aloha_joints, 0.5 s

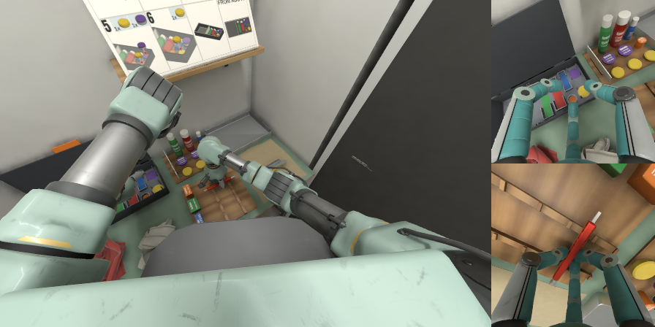R joints 44 -9 -57 60 70 -114 66, 484 83 841, 0 0 -100, 91 42 0, 8, tips 0 -17 146, 7 7 143, -6 7 144. L joints 94 -14 140 140 26 -109 7, 430 370 1014, 74 20 -65, 42 -89 20, 39, tips 0 28 147, 24 -14 146, -24 -14 146. Torso joints 508. Base. Head -5 55. Camera 99 -5 1532, 57 -5 -82, -9 -100 0
[1.632, -0.239, 2.440, 2.448, 0.448, -1.907, 0.118, 0.28, 0.000, 0.028, 0.147, 0.024, -0.014, 0.146, -0.024, -0.014, 0.146, 0.776, -0.164, -1.004, 1.048, 1.214, -1.995, 1.156, 0.06, 0.000, -0.017, 0.146, 0.007, 0.007, 0.143, -0.006, 0.007, 0.144, 0.508, 0.000, 0.000, 0.000, -0.087, 0.959]

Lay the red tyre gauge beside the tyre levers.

[1.632, -0.240, 2.441, 2.448, 0.449, -1.907, 0.118, 0.28, 0.000, 0.028, 0.147, 0.024, -0.014, 0.146, -0.024, -0.014, 0.146, 0.777, -0.071, -0.960, 1.183, 1.308, -2.119, 1.194, 0.00, 0.000, -0.003, 0.140, -0.001, -0.001, 0.137, 0.002, -0.001, 0.138, 0.508, 0.000, 0.000, 0.000, -0.088, 0.958]
